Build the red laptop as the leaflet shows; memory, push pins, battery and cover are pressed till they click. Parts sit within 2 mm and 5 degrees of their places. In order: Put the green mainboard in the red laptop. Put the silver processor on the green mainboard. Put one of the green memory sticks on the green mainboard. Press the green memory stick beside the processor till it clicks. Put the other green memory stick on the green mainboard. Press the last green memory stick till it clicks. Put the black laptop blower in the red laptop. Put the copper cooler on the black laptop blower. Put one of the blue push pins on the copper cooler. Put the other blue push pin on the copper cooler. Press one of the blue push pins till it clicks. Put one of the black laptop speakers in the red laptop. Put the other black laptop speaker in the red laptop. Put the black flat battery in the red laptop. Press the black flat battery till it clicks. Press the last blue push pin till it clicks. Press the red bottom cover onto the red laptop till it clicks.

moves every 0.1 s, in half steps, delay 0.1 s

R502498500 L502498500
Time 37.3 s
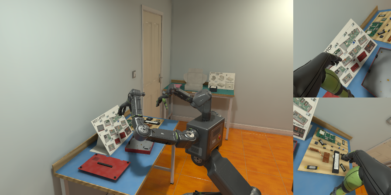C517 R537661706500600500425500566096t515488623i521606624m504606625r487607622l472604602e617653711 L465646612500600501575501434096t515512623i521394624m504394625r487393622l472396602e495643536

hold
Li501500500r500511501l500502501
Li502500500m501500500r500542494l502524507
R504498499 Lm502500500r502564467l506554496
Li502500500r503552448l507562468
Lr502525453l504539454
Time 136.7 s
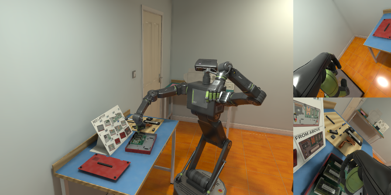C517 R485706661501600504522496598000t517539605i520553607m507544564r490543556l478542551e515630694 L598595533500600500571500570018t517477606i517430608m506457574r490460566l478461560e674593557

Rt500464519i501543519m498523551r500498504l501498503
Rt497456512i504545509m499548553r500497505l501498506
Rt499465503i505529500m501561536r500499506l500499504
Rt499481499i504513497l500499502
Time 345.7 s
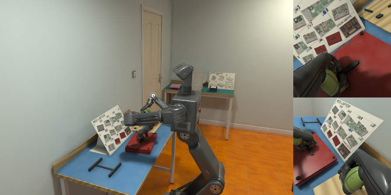C517 R499685695512593464405500470000t521544580i517547624m506544574r490540566l478539560e572681696 L492712635502600504596500472002t519464606i518439607m506455562r490457556l478458551e476637568

L500504498
L502504500
L502504498
hold
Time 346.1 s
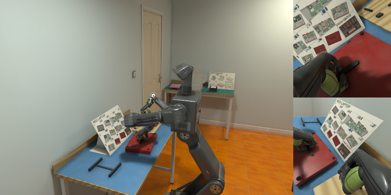C517 R499685696512593464405500470000t521544580i517547624m506544574r490540566l478539560e572681696 L492713636501600504596500472002t519464606i518439607m506455562r490457556l478458551e476638568

hold
L503508495
L503512495t499492496
L503518495
L505522493
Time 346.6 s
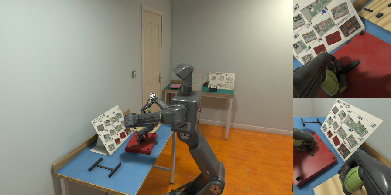C517 R499685695511593464405500470000t521544580i517547624m506544574r490540566l478539560e572681696 L492714636501600504596500472002t519464605i518439606m506455562r490457556l478458551e476638568

L505526493t500491497i501508498
L505532493
L505534493
L505538491
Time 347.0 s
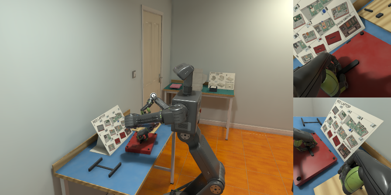C517 R499685695511593464405500470000t521544580i517547624m506544574r490540566l478539560e572681696 L492714636500600506596501472002t519464604i518438605m506455562r490457556l478458551e476639567

hold
L505536491
L503528493
L503516495
L501506496
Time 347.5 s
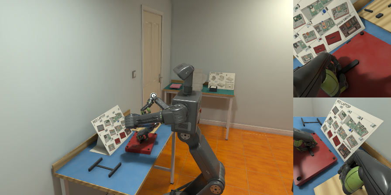C517 R499685695511593464405500470000t521544580i517547624m506544574r490540566l478539560e572681696 L492714636500600505596501472002t519464604i518438605m506455562r490457556l478458551e476639567

L502500498
L502498498
hold
hold
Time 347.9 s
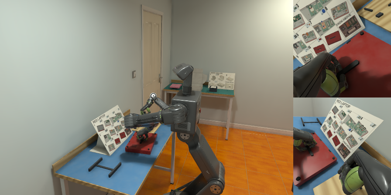C517 R499685696512593464405500470000t521544580i517547624m506544574r490540566l478539560e572681696 L492714636501600504596500472002t518464606i518439607m506455562r490457556l478458551e476639567

hold
Lt500493496i501506497
L502498498t500498499i500502499e498492502
Lt500501500i500499500
Lt500504501i500497500
L502488498t500506501i499495500
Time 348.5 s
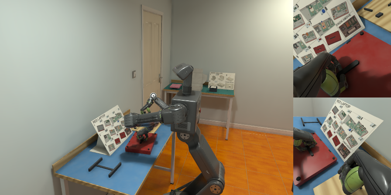C517 R499685696512593464405500470000t521544580i517547624m506544574r490540566l478539560e572681696 L492714636501600504596500472003t518465606i518438607m506455562r490457556l478458551e476638568

L502478498t499509500i499493500m500501505r500502504l500502503
L500464498t499506500i499496500m500501506r500501504l500501503
L500454498m500499507r500502507l501502506
L501438496m500500506r500500504l501501502e491460497
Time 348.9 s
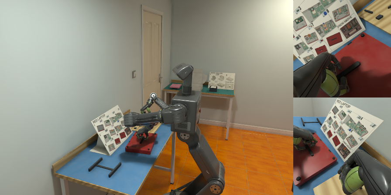C517 R499685695512593464405500470000t521544580i517547624m506544574r490540566l478539560e572681696 L492708636501600504596500472014t518473606i517432607m506456567r490458559l478459553e475635567

L501430496m500500505l501502504e491454497
L502434498m500501504r500500502
L502450498r500500502l500500503
L500472498r500500502l500500502
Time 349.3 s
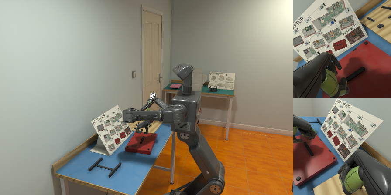C517 R499685695512593464405500470000t521544580i517547624m506544574r490540566l478539560e572681696 L492696636501600504596500472014t517473606i517432607m506456573r490459563l479461557e474628566

Lr500500502
L502498498
Lr500501501
L502498498500502500500
hold
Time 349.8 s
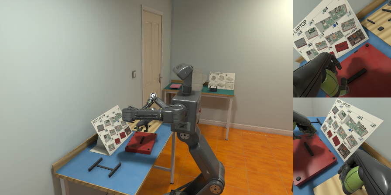C517 R499685695512593464405500470000t521544580i517547624m506544574r490540566l478539560e572681696 L492693636501600504596500472014t517474606i517432607m506456574r490459566l478461559e473626566

hold
hold
hold
hold
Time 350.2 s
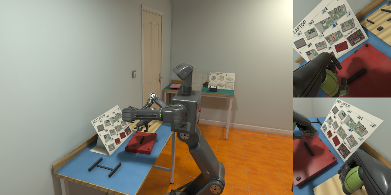C517 R499685695512593464405500470000t521544580i517547624m506544574r490540566l478539560e572681696 L492693636501600504596500471014t517474606i517432607m506456574r490460566l478461559e473626566

hold
hold
hold
hold
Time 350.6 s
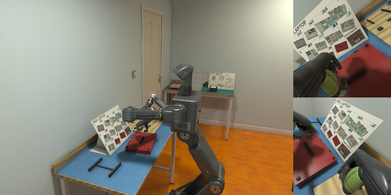C517 R499685695512593464405500470000t521544580i517547624m506544574r490540566l478539560e572681696 L492693636501600504596500471014t517474606i517432607m506456574r490460566l478461559e473626566

hold
hold
hold
hold
hold
L502498498
done
